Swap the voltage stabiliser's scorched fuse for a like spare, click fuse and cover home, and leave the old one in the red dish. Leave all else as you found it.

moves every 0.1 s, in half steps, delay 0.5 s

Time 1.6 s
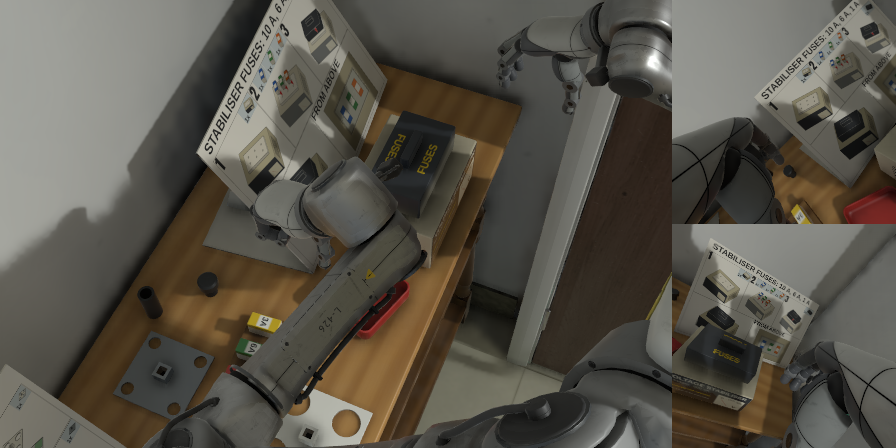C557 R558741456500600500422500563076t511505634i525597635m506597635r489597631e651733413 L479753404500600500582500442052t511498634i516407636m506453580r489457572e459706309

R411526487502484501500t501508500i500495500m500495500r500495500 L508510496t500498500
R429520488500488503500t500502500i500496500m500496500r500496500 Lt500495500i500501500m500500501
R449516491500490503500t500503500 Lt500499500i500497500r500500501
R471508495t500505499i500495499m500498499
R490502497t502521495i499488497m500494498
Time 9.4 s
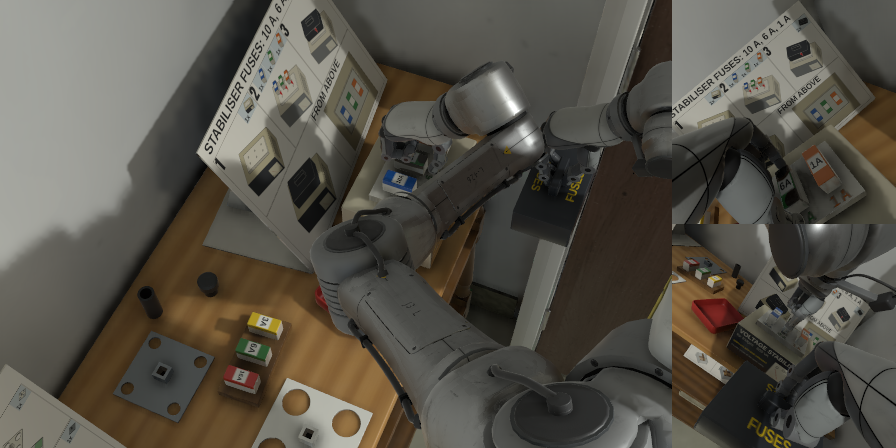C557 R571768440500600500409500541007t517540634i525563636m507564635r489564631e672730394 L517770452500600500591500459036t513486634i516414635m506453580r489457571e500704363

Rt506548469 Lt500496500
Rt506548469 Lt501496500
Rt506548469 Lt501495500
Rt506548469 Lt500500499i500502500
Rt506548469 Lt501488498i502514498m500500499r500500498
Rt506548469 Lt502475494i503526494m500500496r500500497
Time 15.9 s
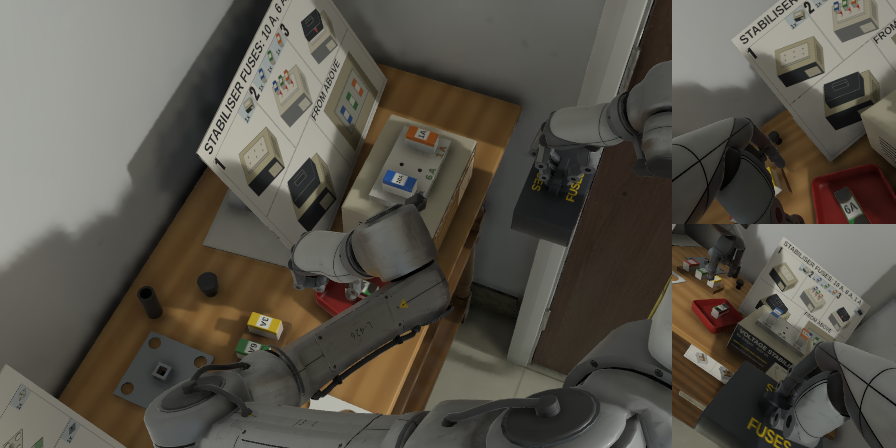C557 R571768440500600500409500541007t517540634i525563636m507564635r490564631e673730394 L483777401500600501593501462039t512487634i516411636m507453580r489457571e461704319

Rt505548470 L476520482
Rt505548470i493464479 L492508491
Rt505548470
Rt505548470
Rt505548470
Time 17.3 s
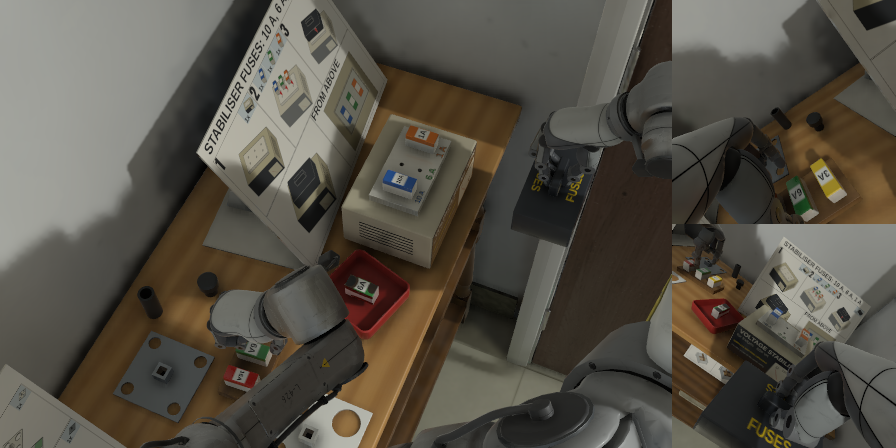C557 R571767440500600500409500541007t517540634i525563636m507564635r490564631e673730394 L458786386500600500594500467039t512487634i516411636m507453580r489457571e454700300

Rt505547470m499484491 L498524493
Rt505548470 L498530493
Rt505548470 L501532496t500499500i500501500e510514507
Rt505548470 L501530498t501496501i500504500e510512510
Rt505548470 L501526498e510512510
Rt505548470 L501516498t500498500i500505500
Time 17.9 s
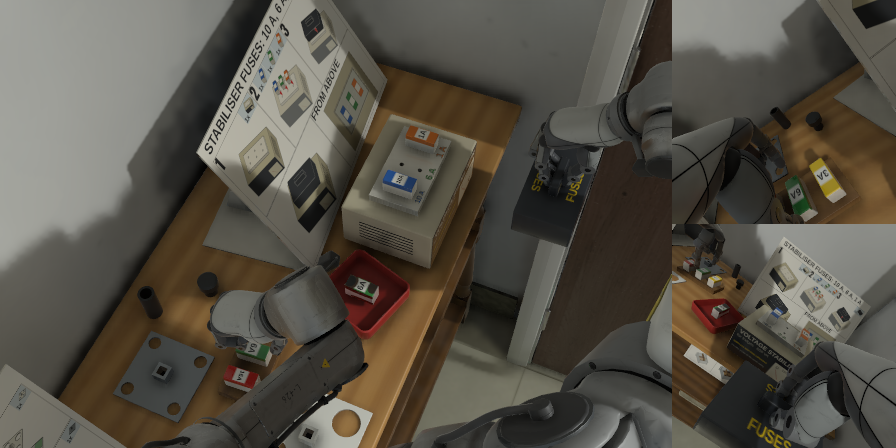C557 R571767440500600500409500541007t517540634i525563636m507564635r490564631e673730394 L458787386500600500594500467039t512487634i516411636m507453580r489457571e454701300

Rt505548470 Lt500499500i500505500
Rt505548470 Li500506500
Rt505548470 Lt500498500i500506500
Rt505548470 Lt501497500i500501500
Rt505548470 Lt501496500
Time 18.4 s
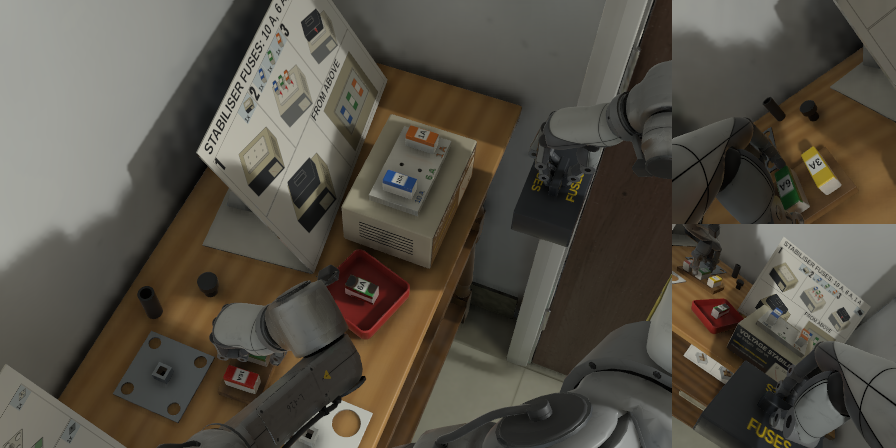C557 R571767440500600500409500541007t517540634i526563636m507564635r490564631e673730394 L457796385500600500594500467034t513484634i516414636m507453580r489457571e456704301

Rt505548470 Lt501495500
Rt505548470 Lt500499499i500504499
Rt505548470 Lt501487498i502516497m500500499r500500499
Rt506547470r499493497 Lt502475494i504528492m500500496r500500497
Rt506547470 Lt503466490i505535488
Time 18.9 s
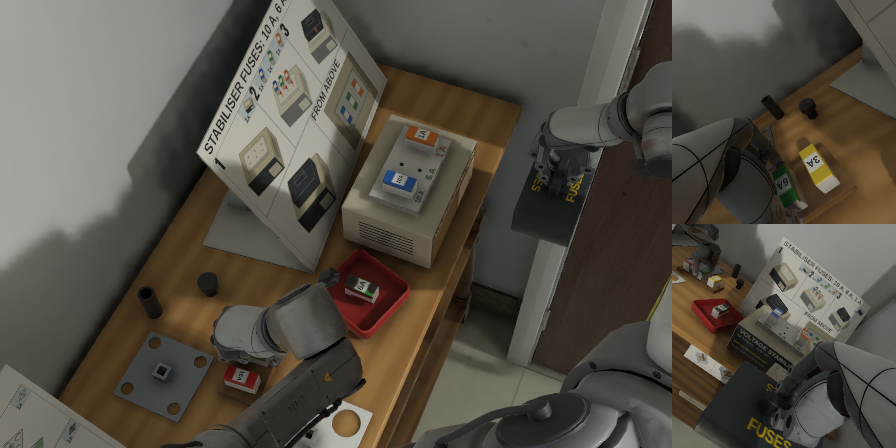C557 R571768440500600500409500541007t517540634i526563636m507564635r490564631e673730394 L457796385500600500594500467029t513482634i516419636m507453580r489457571e457705302

Rt506548470 L501496498t503466490m500500497r500500497
Rt506548470 L501484498t503466490m500500497r500500497
Rt506548470m498484492 L501472498t503467490m500500497r500500497
Rt506548470 L501458498t503467490m500500497r500499497
Rt506548470 L504448501t503467490m500500497r500499497
Rt506548470 L517438518t503467490m500500497r500499497e486476515
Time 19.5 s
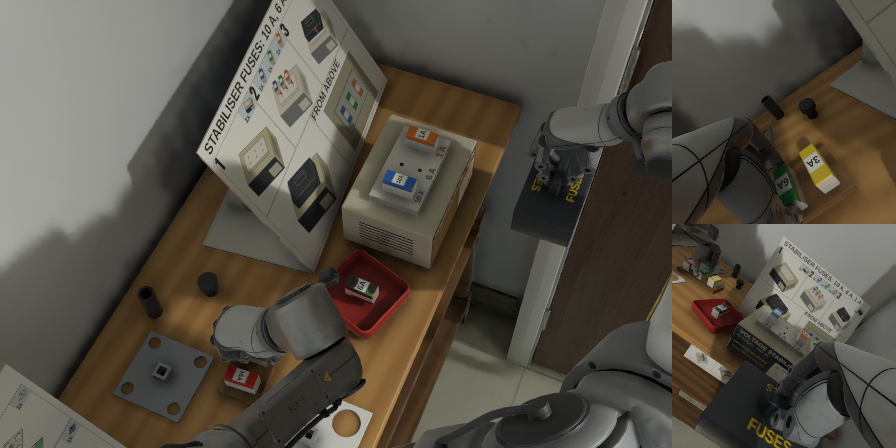C557 R571768440500600500409500541007t517540634i526563636m507563634r489564631e673730394 L457796385500600500594500467026t514479634i517422635m507453577r489457569e457705302

Rt505548470 L532432534500502500500t503467490m500500497r500499497e490476535
Rt505548470 L547430551t503467490m500500497e497482553
Rt505548470 L556434561t503467490m500499498r500499498e506490565
Rt505548470 L562442568499502502500t503467490m500499498r500498499e514498574
Rt505548470 L565450570500504500500t504467490e521500577
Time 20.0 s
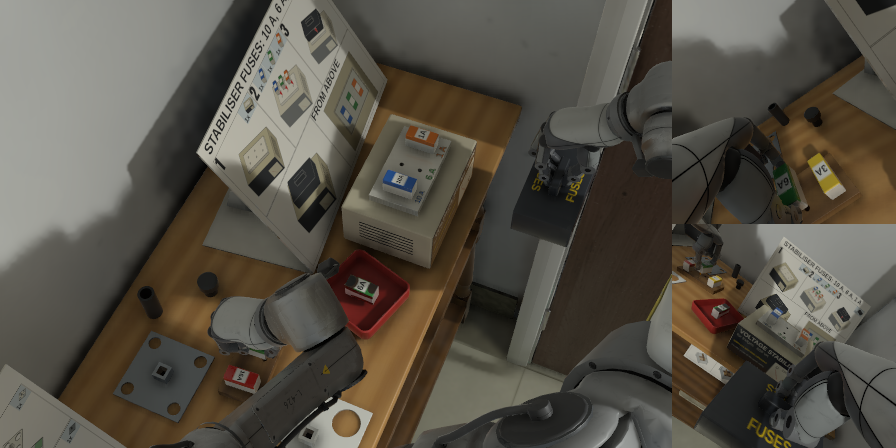C557 R571768440500600500409500541007t517540634i525563636m506563635r489564630e673730394 L457790385500600500594500467025t514479634i518421635m507453573r489456565e454701300

Rt505548470i493463479 L566456571498504499500t504467490e526500581
Rt505548470 L566456571t504467490e532498583
Rt505548470 L566458571500502500500t504467490e536496584
Rt505547470 L565462573502504501500t504467490e541494582
Rt505547470 L568470573t504467490e548498582
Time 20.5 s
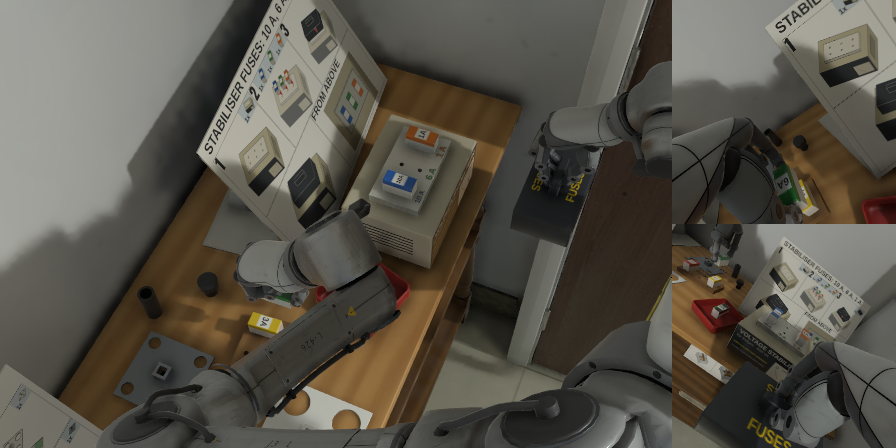C557 R571768440500600500409500541007t517540634i525563636m506563635r489564630e673730394 L469772399500600501594501465026t514479634i518421635m507452568r489454560e454698313

Rt505547470 L569476574500502500500t504467490e553498582
Rt505548470 L570484577500502500500t504467490e561496582
Rt505548470r501494498 L570490577501504498500t504467490e567496577
Rt505548470 L570494577t504467490e572494573
Rt505547470i493463478 L569498574502504501500t504467490e576492571
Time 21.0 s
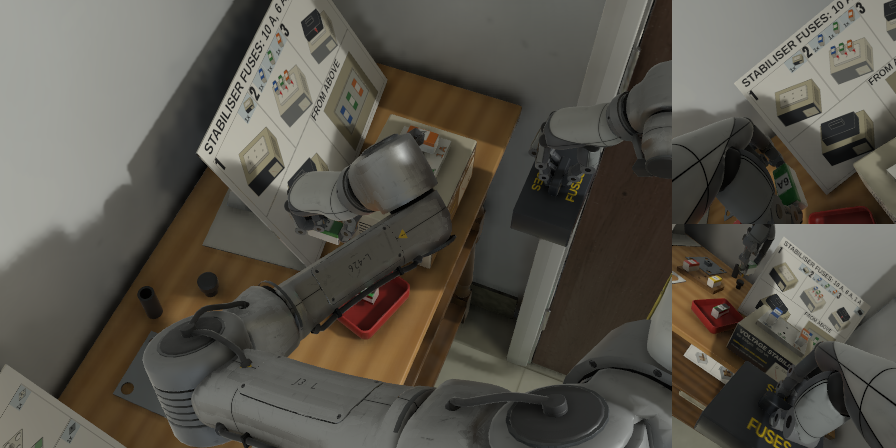C557 R571768440500600500409500541007t517540634i525563636m506563635r489564630e673730394 L487761419500600500593500463026t514479634i518421635m507452567r489453560e463697335

Rt505547470 L564504567t504467490e575494563
Rt505548470 L554510557t504467490e571498549
Rt505548470 L533522536t504467490e554504529
Rt505548470 L513528515t505467490
Rt505548470 L502520501t505467490
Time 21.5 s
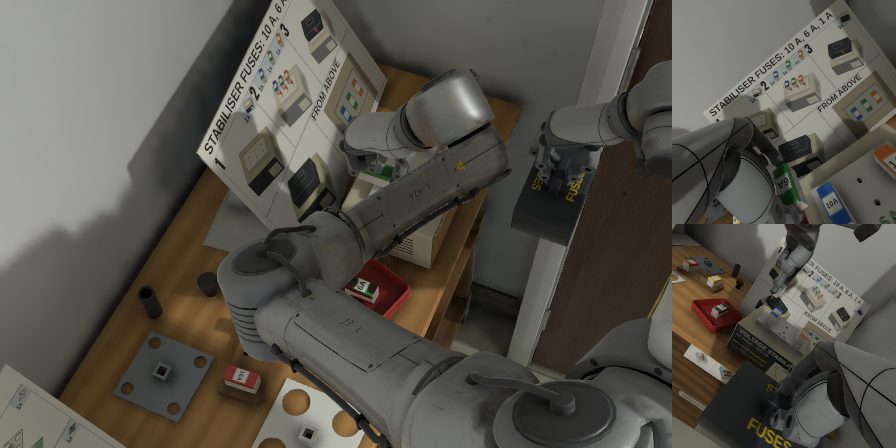C557 R571768440500600500409500541007t517540634i525563636m506563635r489564631e673730394 L506758439500600499592499461026t514479634i518421635m507452567r489453560e480696355

Rt505548470 Lt505467490
Rt505548470 Lt505467490
Rt505548470 Lt505467490
Rt505547470 L500500497501500498500t505467490
Rt504547470 L498512496502498497500t505466490
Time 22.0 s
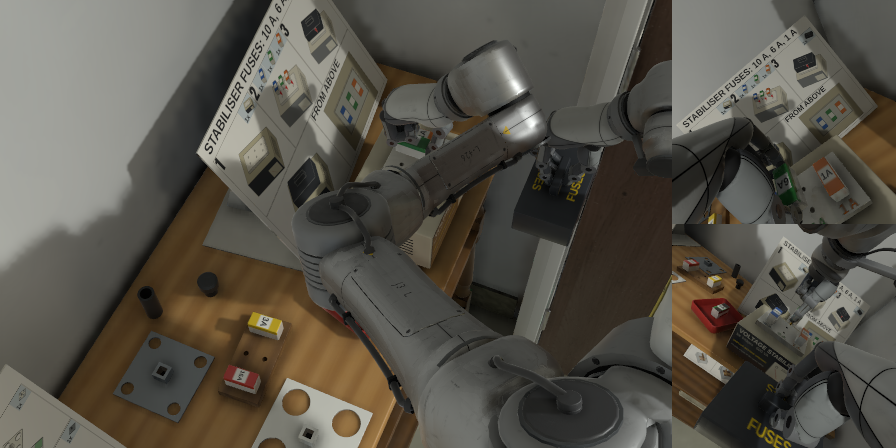C557 R571768440500600500409500541007t517540634i525563636m506563635r490564631e672730394 L517762453499600499591500459026t514479634i518421635m507452567r489453560e496696366

Rt504548470 L496522495505496496500
Rt504548470 L496522495e504506498
Rt504548470 L498518496e502494507
Rt504548470 L500514497e503490510
Rt504548470 L501510498e504490508
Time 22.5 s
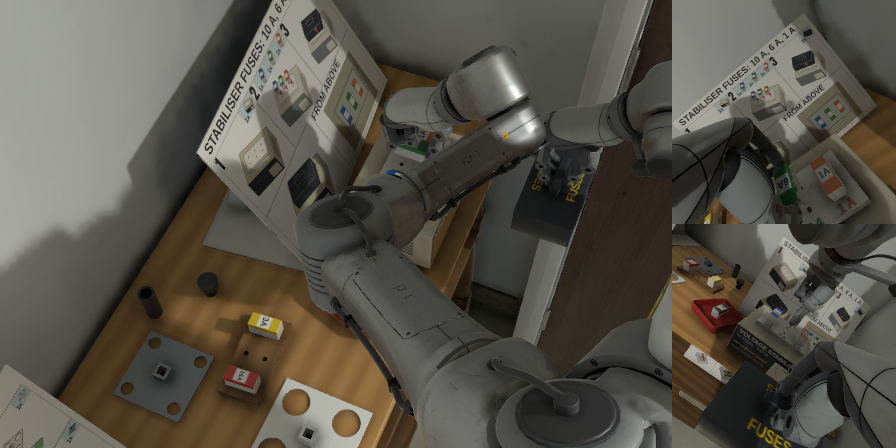C557 R571768440500600500409500541007t517540634i525563636m506563635r490564631e672730394 L517764453500600500591500459026t514479634i518421635m507452567r489453560e496697366

Rt504548470 L501508496e503490510
Rt504548470 L501508496e502492507
Rt504547470 L500506497e504496505
Rt504547470
Rt504547470
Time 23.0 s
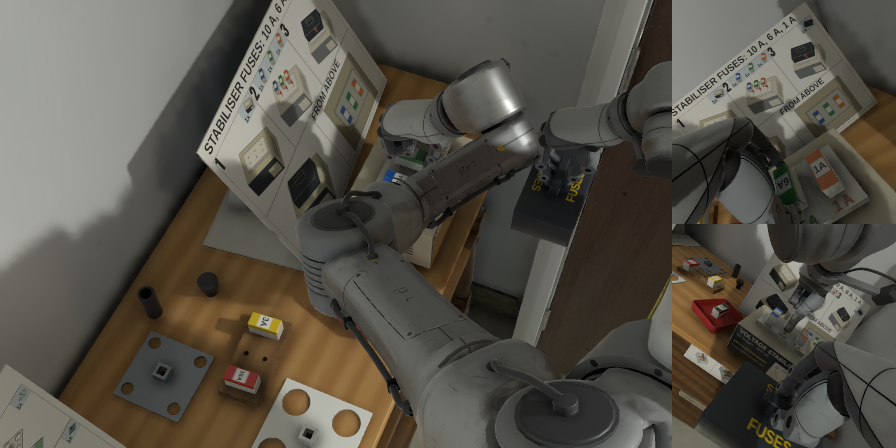C557 R571768440500600500409500541007t517540634i525563636m506563635r490564631e672730394 L517769452501600502592500461026t514479634i518421635m507452567r489453560e496697366

Rt504548470
Rt504548470 L500504497
Rt504548470 L500508497e505498504
Rt504547470 L500510497e505494506
Rt504547470 L500514497e505492509
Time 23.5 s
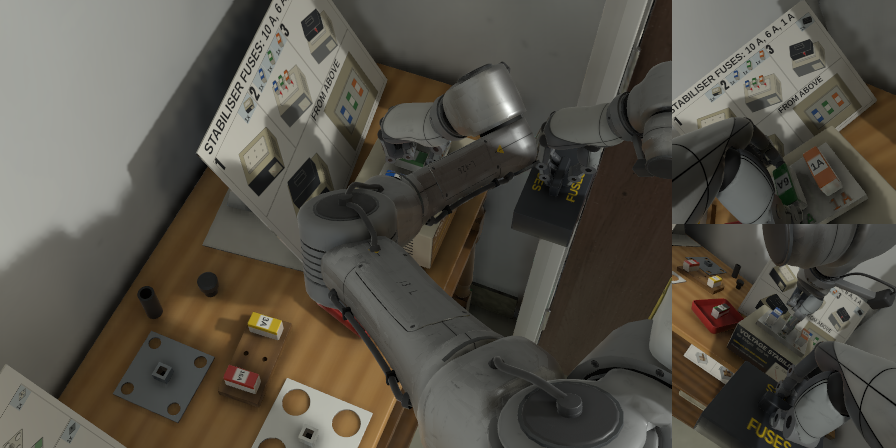C557 R571768440500600500409500541007t517540634i525563636m506563635r490564631e672730394 L517771452501600502592500461026t514479634i517421635m507452567r489453560e496695367

Rt504547470 L500518497e507494508
Rt504548471 L500518497
Rt504548471 L501516496
Rt504548471 L501518496t503467490
Rt504548470 L500516497t503467490
Rt504548470 L500510497t503467490
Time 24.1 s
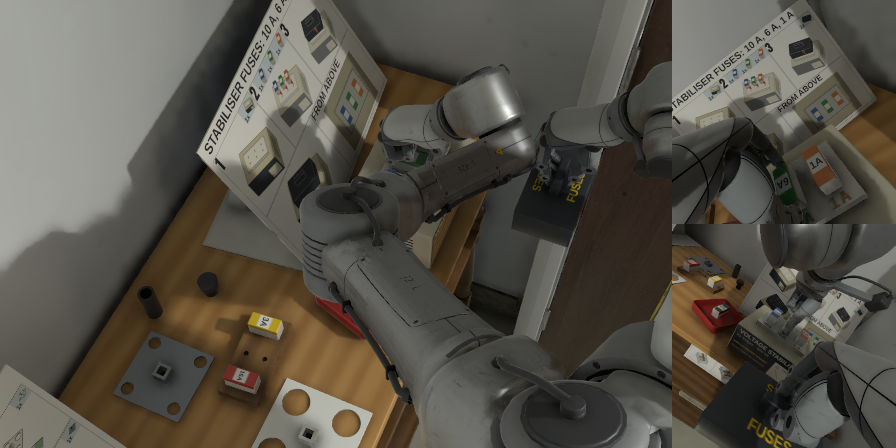C557 R571768440500600500409500541007t517540634i525563636m506563635r490564631e672730394 L517772452501600502592500461026t514479634i517421635m507452567r489453560e496694368

Rt504547471 L501504496t503466490
Rt504547471 L501500496t503466490
Rt504547471 L502496497t503466490
Rt504548471 L502494497t503466490
Rt504548471 Lt503466490
Rt504548471 Lt503466490
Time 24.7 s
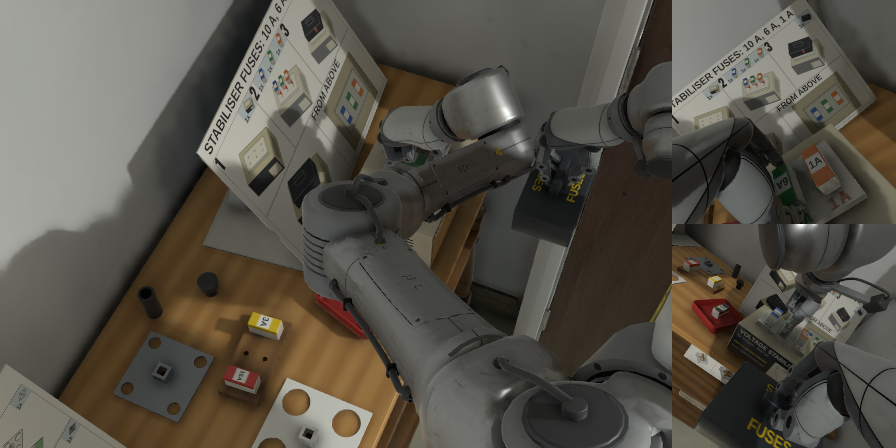C557 R571768440500600500409500541007t517540634i525563636m506563635r490564631e672730394 L517772452501600502592500461026t514479634i517422635m507452567r489453560e496693368

Rt504547471 Lt503466490
Rt504547471 Lt502474494i502526493
Rt504547471m500485492 Lt501491499i501509499
Rt504548471 L501496496t500501500i501500500
Rt504548471 Li501500500
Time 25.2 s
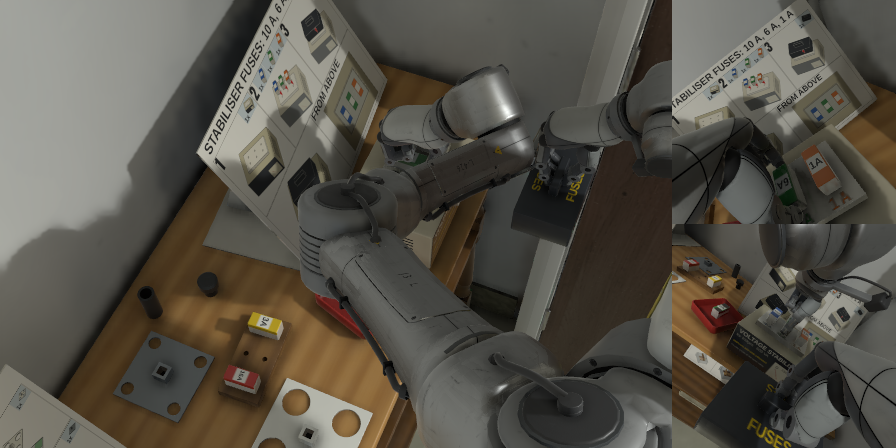C557 R571768440500600500409500541007t517540634i525563636m506563635r490564631e672730394 L517772452501600502592500461026t514479634i517422635m507452567r489453560e496693368

Rt504548471 Lt500501500i500500499
Rt504547471 Lt500501500
Rt504548471 L500498497t500503500i500499500
Rt504548471 Lt499505499i500495500m500501504r500501503
Rt504548471 Lt499504500i499493501m500501506r500503507
Rt504548471 Lt500501500i499496500m500500507r500503507
Rt504548471 L500496497t500501500i499498500m500500507r500502507
Rt504548471 L500484497t500503500i500496500m500500506
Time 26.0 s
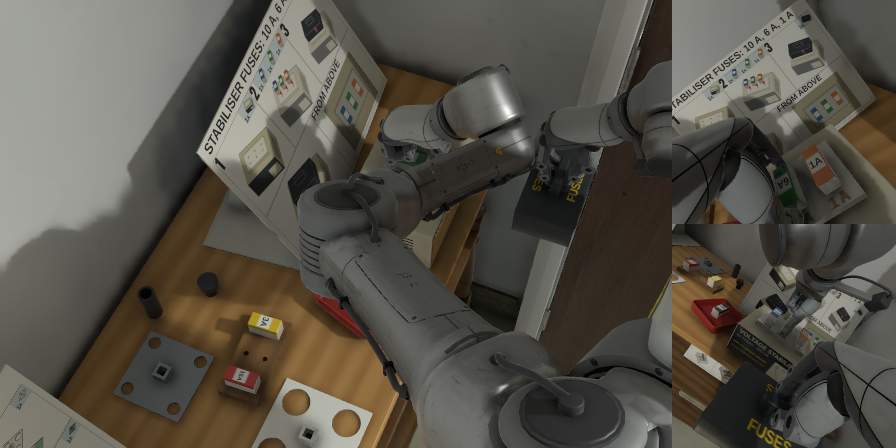C557 R571768440500600500409500541007t517539634i525562636m507563634r490564631e673730394 L517772452501600502592500461030t513482634i517419635m507452567r489453560e496693368

Rt504548471 L500468497t499505500m500501505r500500503
Rt504548471 L498452493e479474504
R497494498t504548471 L493444482t500502500e467470500
R486482499t504548471 L480462454e449484478
R470466500499498502500t504548471 L463490424e433500456
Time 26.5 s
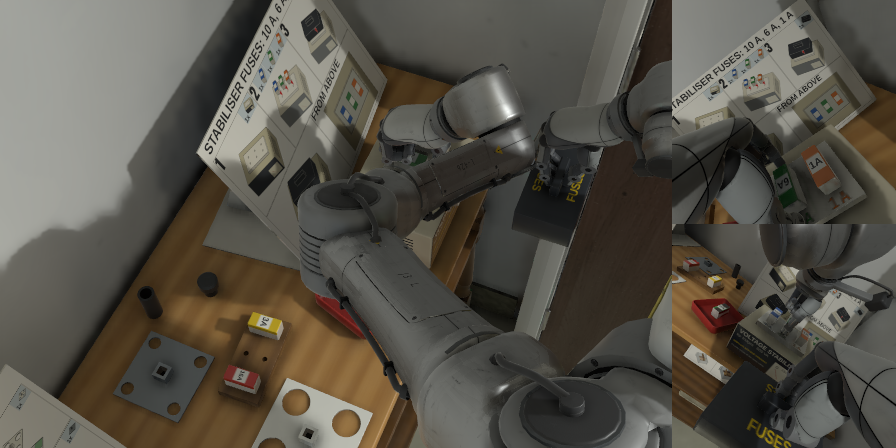C557 R571768440500600500409500541007t517539634i525562636m507563634r490564631e672730394 L517772452501600502592499461036t513486634i516413635m507453576r489457569e496693368

R450450502500498503500t504548471 L454510409497500500500e430510441
R434440507500498503500t504548471 L454518406497502500500e434510439
R420440512t504548471 L454518406e438508437
R412448516500500503500t504548471 L456518406e440506434
R404462520499500504500t504548471r499493498 L456518406497500500500e444504432
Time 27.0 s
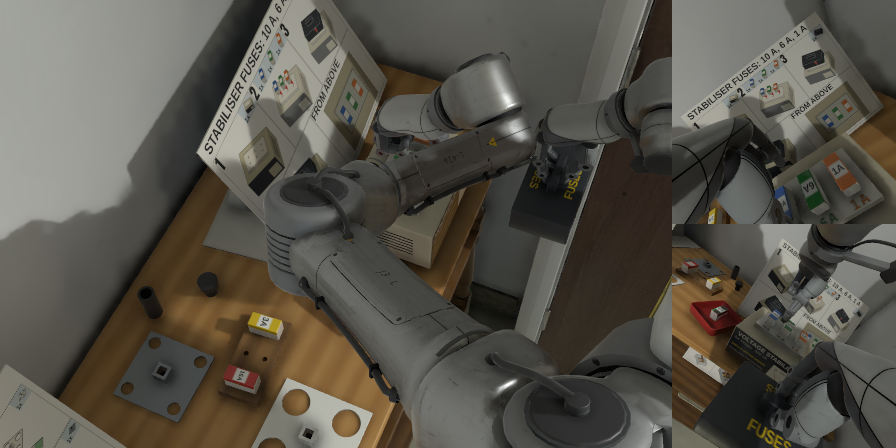C557 R569765440500600500409500541007t517539634i525562636m507563634r490564631e671731395 L514762446501600502592500461042t512490634i516409636m507453580r489456571e488688366

R399476520t504548471 L456518406497502500500e450504431
R396486521t504548471 L459516413e456502433
R397494522t504548471r500492497 L463514424e464500442
R405498522t504548471 L472510441499500502500
R419502521502500501500t504548471 L483508459
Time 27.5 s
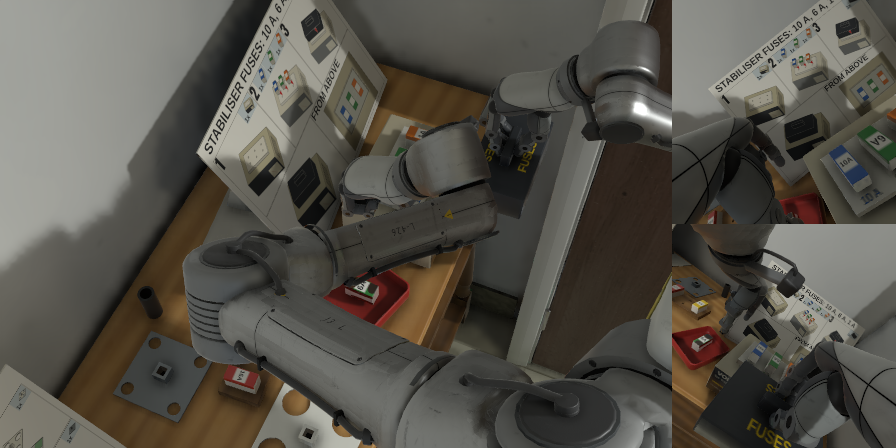C557 R549752444497600500408497540007t517539634i525562636m507563634r490564631e654734409 L502766423501600502592500460042t512490634i516409636m507453580r489456571e469690350

R447518513t504548471 L491504478
R474536505t504548471
R493544500t504548471
R501540498t504548471
R504522498t504548471
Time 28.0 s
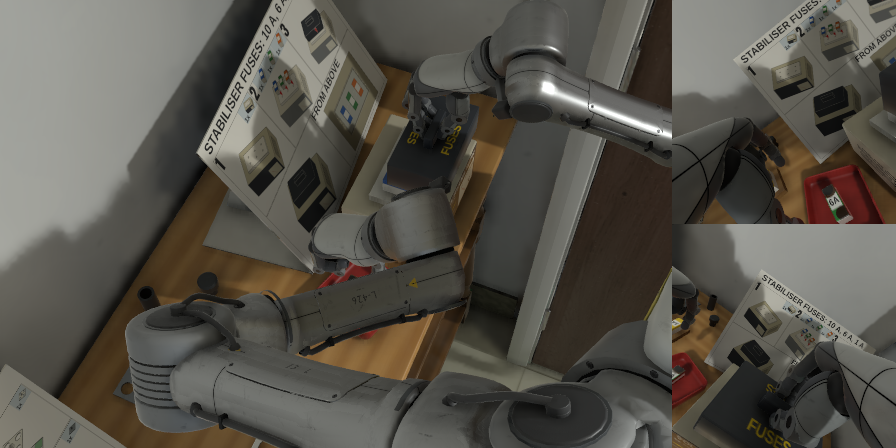C557 R523750450497600499408498540007t517539634i525562636m507563634r489563631e627735420 L492770404500600501591500459042t512490634i516409636m507453580r489456571e458690333

Rt504548471
R501500498t504548471
Rt504548471
Rt504548471m499486493
R501502498503502500500t504548471
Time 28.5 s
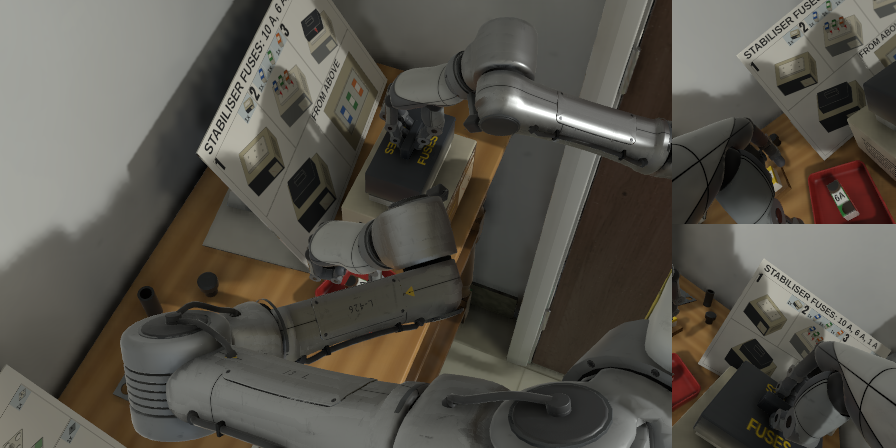C557 R517759452497600499408497540007t517539634i525562636m507563634r489563631e622736419 L492770402500600501591500459042t512490634i516409636m507453580r489456571e457691331

R501506498t504548471
R501508498t504548471
R501508498501500498500t504548471
R501506498t504548471
Rt504548471
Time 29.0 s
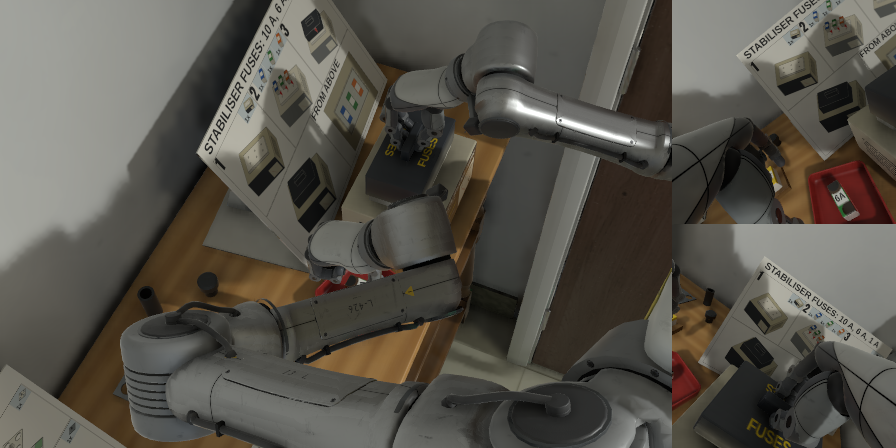C557 R517760452496600500408497540007t517539634i525562636m508563634r489563631e622736418 L492770402500600501591500459042t512490634i516409636m507453580r489456571e457691331

Rt504548471
Rt504548471
Rt504548471
R501502498t504548471
R501506498t504548471
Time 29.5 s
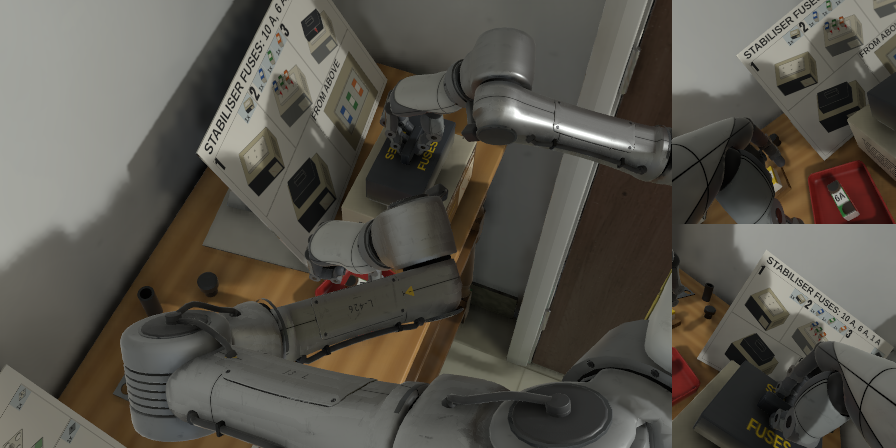C557 R517762452497600501409497541007t517539634i525562636m508563634r489563631e622737417 L492770402500600501591500459042t512490634i516409636m507453580r489456571e457691331

R500510497t504548471
R500508497t504548471
R501508498t504548471
R501510498t504548471
R501514498t504548471
R501520498t504548471
R501524498t504548471
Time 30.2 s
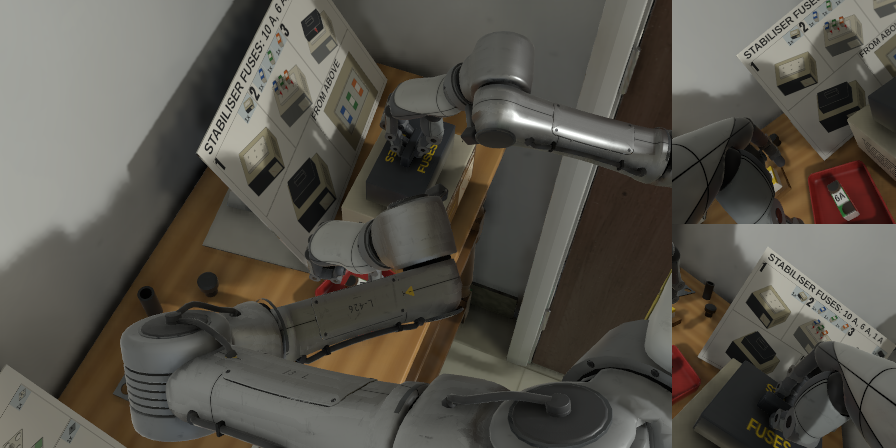C557 R517764452498600501409497541007t517539634i525562636m508563634r489563631e622737417 L492770402500600501591500459042t512490634i516409636m507453580r489456571e457691331

R501526498t508550467i494467482m498486493
Rt508550467
Rt508550467
R501518498t508550467
R501510498t508550467
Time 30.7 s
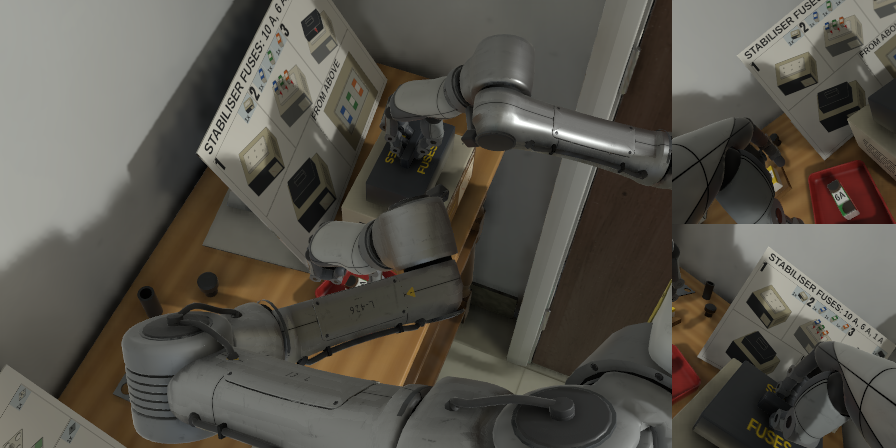C557 R517765452497600501409497541007t517539634i525562636m508563634r489563631e622737416 L492770402500600501591500459042t512490634i516409636m507453580r489456571e457691331

R501502498t508550467
R501494498t508550467
R501494498t508550467
R501494498t508550467
Rt508550467
Rt508550467
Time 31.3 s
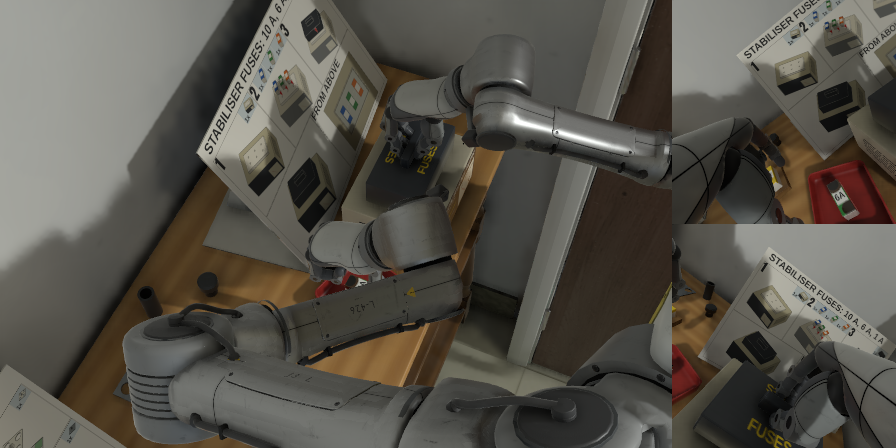C557 R517765452497600501409497540007t517539634i525562636m507563634r489563631e622737416 L492770402500600501591500459042t512490634i516409636m507453580r489456571e457691331

Rt505540479i496474488m499488495r500494498
Rt501515495i499491497m500496498r500498499
Rt500499500i501500500m500500499r500501500
Ri500501500m500501500
Rr500501500
Rt500500499i499501499m500501500r500501500
Rt500499499i500502499m500503499r500503500
